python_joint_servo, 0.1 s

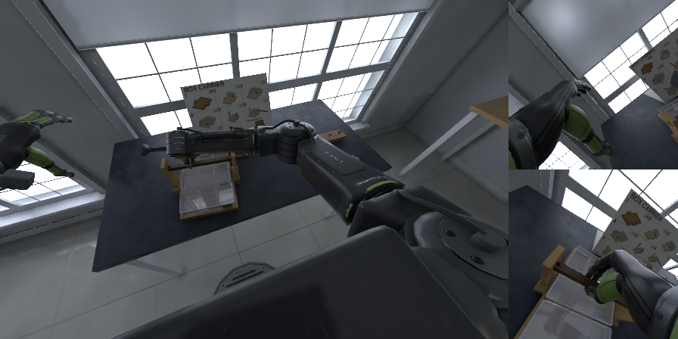R joints 72 4 -87 77 36 -78 87, 559 72 149, 1 10 -100, 99 -14 -1, 11, tips 15 32 124, 24 58 125, 6 58 125, -10 42 56, -22 41 51. L joints 55 83 -52 124 39 -34 53, 521 310 357, 56 -12 -82, -80 17 -57, 96, tips 15 20 118, 21 -114 120, 4 -114 121, -13 -115 117, -28 -112 97. Torso joints 460. Base. Camera 92 -22 660, 56 -20 -80, -34 -94 0
right.servo_j([1.256, 0.073, -1.512, 1.335, 0.627, -1.357, 1.513])
right.gripper.move(0.011)
right.move_thumb(0.015, 0.032, 0.124)
right.move_index(0.024, 0.058, 0.125)
right.move_middle(0.006, 0.058, 0.125)
right.move_ring(-0.010, 0.042, 0.056)
right.move_little(-0.022, 0.041, 0.051)
left.servo_j([0.954, 1.457, -0.915, 2.160, 0.681, -0.601, 0.919])
left.gripper.move(0.096)
left.move_thumb(0.015, 0.020, 0.118)
left.move_index(0.021, -0.114, 0.120)
left.move_middle(0.004, -0.114, 0.121)
left.move_ring(-0.013, -0.115, 0.117)
left.move_little(-0.028, -0.112, 0.097)
torso.move(0.460)
base.move(0.000, 0.000, 0.000)

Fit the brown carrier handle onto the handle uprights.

right.servo_j([1.256, 0.062, -1.511, 1.321, 0.627, -1.355, 1.510])
right.gripper.move(0.000)
right.move_thumb(0.017, 0.052, 0.117)
right.move_index(0.022, 0.048, 0.122)
right.move_middle(0.006, 0.048, 0.120)
right.move_little(-0.021, 0.041, 0.051)
left.move_thumb(0.015, 0.020, 0.119)
left.move_index(0.021, -0.114, 0.119)
left.move_little(-0.028, -0.113, 0.096)
